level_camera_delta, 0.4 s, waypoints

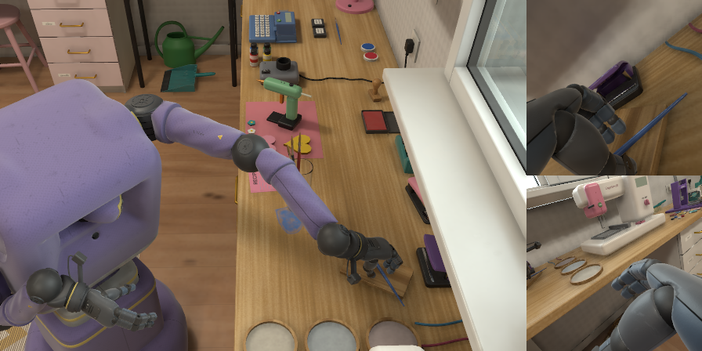R -276 1005 657, 72 51 46, 55 -2 -84, 83, tips 17 -11 104, 26 92 107, 7 92 107. L 282 1030 769, 21 97 11, -92 23 -30, 26, tips 17 -15 106, 26 -57 107, 7 -57 107. Camera 1069, 0 68 73, 100 0 0

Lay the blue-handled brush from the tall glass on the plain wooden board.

R499499500500500500500 L473425497500500499532t499513500i500478500m500478500
